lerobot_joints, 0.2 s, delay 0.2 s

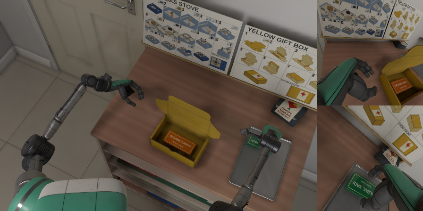R joints 70 24 -30 32 41 -54 -6, 729 -364 43, -1 -1 -100, 100 -1 -1, 64, tips 15 7 124, 24 86 125, 6 86 125, -10 40 66, -21 39 59. L joints 53 38 -29 73 89 -67 20, 621 180 150, -20 -75 -63, -98 15 13, 32, tips 15 -23 124, 24 -71 125, 6 -70 126, -10 -40 66, -21 -39 59. Torso joints 242. Base. Camera -11 -256 1437, 44 23 -87, 44 -90 -2
{"right_j1.pos": 70.3, "right_j2.pos": 24.1, "right_j3.pos": -30.2, "right_j4.pos": 32.4, "right_j5.pos": 40.6, "right_j6.pos": -54.3, "right_j7.pos": -5.9, "right_grip.pos": 67, "right_thumb_x.pos": 14.9, "right_thumb_y.pos": 7.2, "right_thumb_z.pos": 124.3, "right_index_x.pos": 24.0, "right_index_y.pos": 86.0, "right_index_z.pos": 125.2, "right_middle_x.pos": 6.3, "right_middle_y.pos": 86.5, "right_middle_z.pos": 125.4, "right_ring_x.pos": -9.8, "right_ring_y.pos": 40.4, "right_ring_z.pos": 65.8, "right_little_x.pos": -21.5, "right_little_y.pos": 39.3, "right_little_z.pos": 59.2, "left_j1.pos": 53.4, "left_j2.pos": 38.0, "left_j3.pos": -28.6, "left_j4.pos": 72.7, "left_j5.pos": 88.8, "left_j6.pos": -67.2, "left_j7.pos": 19.6, "left_grip.pos": 33, "left_thumb_x.pos": 14.8, "left_thumb_y.pos": -23.1, "left_thumb_z.pos": 124.1, "left_index_x.pos": 24.1, "left_index_y.pos": -70.6, "left_index_z.pos": 125.3, "left_middle_x.pos": 5.9, "left_middle_y.pos": -69.8, "left_middle_z.pos": 125.6, "left_ring_x.pos": -9.6, "left_ring_y.pos": -40.4, "left_ring_z.pos": 65.7, "left_little_x.pos": -21.3, "left_little_y.pos": -39.1, "left_little_z.pos": 59.4, "t1.pos": 241.8, "forward.pos": 0.0, "left.pos": 0.0, "turn_left.pos": 0.0}

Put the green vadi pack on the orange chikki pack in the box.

{"right_j1.pos": 69.7, "right_j2.pos": 22.6, "right_j3.pos": -29.9, "right_j4.pos": 28.7, "right_j5.pos": 40.7, "right_j6.pos": -50.7, "right_j7.pos": -7.9, "right_grip.pos": 64, "right_thumb_x.pos": 14.9, "right_thumb_y.pos": 9.7, "right_thumb_z.pos": 124.3, "right_index_x.pos": 24.0, "right_index_y.pos": 83.7, "right_index_z.pos": 125.2, "right_middle_x.pos": 6.4, "right_middle_y.pos": 84.1, "right_middle_z.pos": 125.4, "right_ring_x.pos": -9.8, "right_ring_y.pos": 40.4, "right_ring_z.pos": 65.4, "right_little_x.pos": -20.9, "right_little_y.pos": 39.4, "right_little_z.pos": 58.4, "left_j1.pos": 53.4, "left_j2.pos": 38.0, "left_j3.pos": -28.6, "left_j4.pos": 72.8, "left_j5.pos": 88.8, "left_j6.pos": -67.2, "left_j7.pos": 19.7, "left_grip.pos": 34, "left_thumb_x.pos": 14.9, "left_thumb_y.pos": -22.9, "left_thumb_z.pos": 124.1, "left_index_x.pos": 24.2, "left_index_y.pos": -70.7, "left_index_z.pos": 125.3, "left_middle_x.pos": 5.9, "left_middle_y.pos": -70.0, "left_middle_z.pos": 125.6, "left_ring_x.pos": -9.8, "left_ring_y.pos": -40.1, "left_ring_z.pos": 65.0, "left_little_x.pos": -21.2, "left_little_y.pos": -38.3, "left_little_z.pos": 58.6, "t1.pos": 241.8, "forward.pos": 0.1, "left.pos": -0.2, "turn_left.pos": 0.0}
